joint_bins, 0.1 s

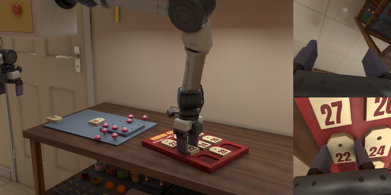R joints -18 84 -47 103 56 -31 -42, 183 -536 41, 0 1 -100, 97 -25 0, 47. L joints -37 19 22 131 28 -98 10, 180 400 118, 0 0 -100, 22 -98 0, 94. Torso joints 491. Camera -797 -981 499, 82 51 -26, 53 -85 -1

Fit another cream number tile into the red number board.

128 127 128 127 128 128 127 169 128 128 128 128 128 128 128 255 128
